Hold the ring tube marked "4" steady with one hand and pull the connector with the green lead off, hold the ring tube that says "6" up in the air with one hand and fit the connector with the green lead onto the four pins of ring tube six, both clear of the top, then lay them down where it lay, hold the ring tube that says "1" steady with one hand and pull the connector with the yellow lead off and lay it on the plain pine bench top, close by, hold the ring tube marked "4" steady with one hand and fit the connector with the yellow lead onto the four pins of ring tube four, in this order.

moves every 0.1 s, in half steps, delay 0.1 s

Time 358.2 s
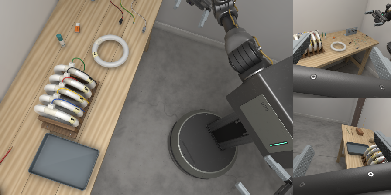C571 R555669385463507407415458531110e616721447 L586651253442507581581510558110e642689153

hold
R488508497498504499500 L492504502498502499500
R470522495496508495500 L476512504494504499500
R443538493494516491500 L457522508489506498500
R419554490491522487500 L440530512486506496500
R398566486492528483500e487526490 L424540516482508496500
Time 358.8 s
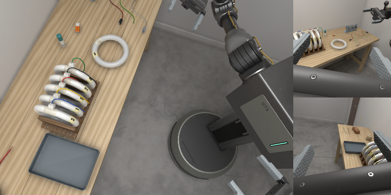C571 R545676383455506411416464540110e616724445 L579655254445513582583513554110e636689156

R386574483491534480500e479524489 L411546518479510496500
R378574480490540478500e472516492 L406550519477510495500
R374574478492544476490e467506496 L402552517478510493471
R376570476494546472500e450490501 L404554518478510493500
R373568477493548470460e434476504 L403554520477508495460
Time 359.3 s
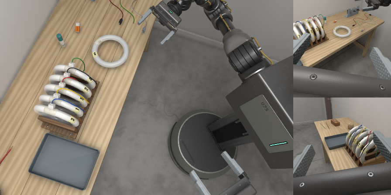C571 R515693378431511429428483567100e608727444 L556667259454530583589518543097e619687166

R370564473494552468460e414454505 L403556520477508495460
R370560473495556466460e394422507 L403556520478506493460
R376552472499558464460e371382502 L404556518480506494463
R380546472500558462460 L404558518480506494500
R389538471501558461471 L405556516480504494500
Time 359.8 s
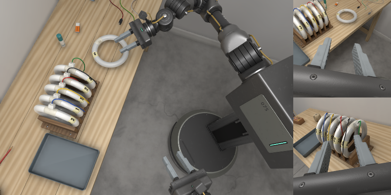C571 R484708372412533465463502593028e580704444 L532681264462547579592520533032e604679180

R397532473503556462500 L411554515481502493500
R403522470503556462500 L422548515483502494500
R410516467503556462500 L433542513486502496500
R421510467504552463500 L447532509489500498500
R435506471505546465500 L462524504492500497500
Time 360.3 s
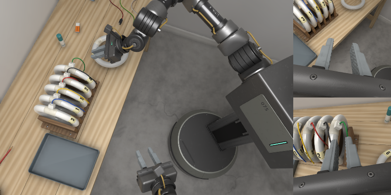C571 R460714365421561504509505599014e544664415 L513693268467559573594519527032e594670198

R453500478504538474500 L478512505
R468498483503528480500 L491504504497498501500
R481498488501516487500
hold
hold
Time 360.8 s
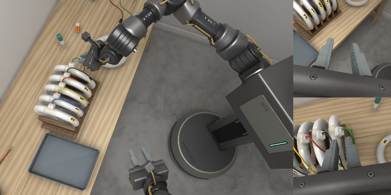C571 R452714361434572520529500596014e534656394 L510695268466561572594520527032e592669202

hold
R499502502
R492518505
R486538508
R478560510499500502500e490526501
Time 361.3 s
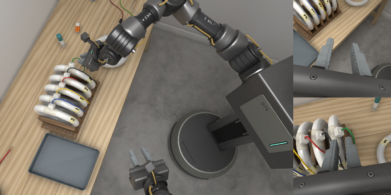C571 R451718362434572521530500596014e533658394 L511695268466561572594520527032e592669201

R471568508499500502512
R473558495
R478540479497500501524
R486522465
R493516462
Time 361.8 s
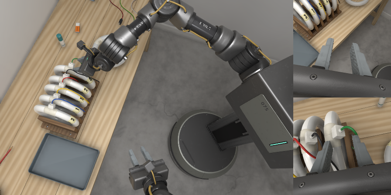C571 R445730360434572520530501595038e530663390 L510695268466561572594520527032e592669201

R501524472
R507538488e490530496
R507542497e494534506
R502538501
R497522501
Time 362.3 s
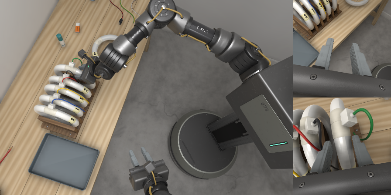C571 R445738356433572520530502595038e528669388 L510695268466561572594520527032e592669201

hold
hold
hold
R502500501500500500462
hold
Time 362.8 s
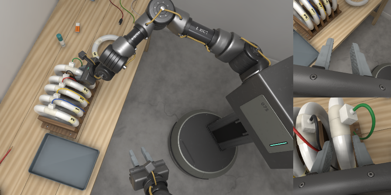C571 R445739356433572520530502595034e528669388 L510695268466561572594520527032e592669201

hold
hold
hold
hold
hold
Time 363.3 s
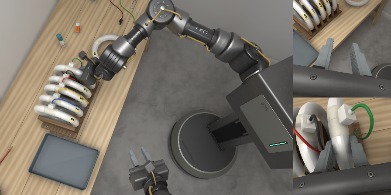C571 R445739356433572519530502595030e528670388 L510695268466561572594520527032e592669201

hold
hold
hold
hold
R503496499 L501502498
